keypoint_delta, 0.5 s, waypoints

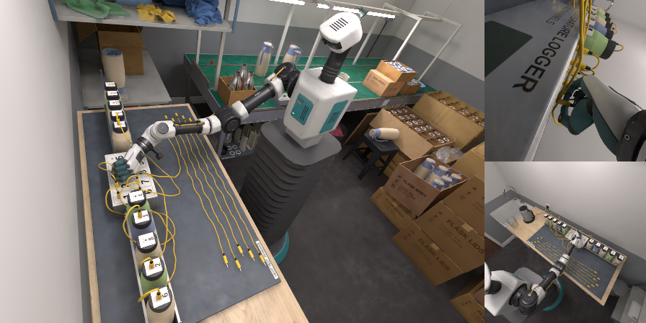R -333 749 610, -85 36 -38, 39 -4 -92, 0, tips 18 36 106, 21 55 108, 7 45 63, -10 42 56, -22 42 51. Base. Camera 870, 15 68 71, 98 -21 0

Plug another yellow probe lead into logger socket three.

R501482500500501502500502502t503523484i503477482m500500500r500500500l501499500 B500500500
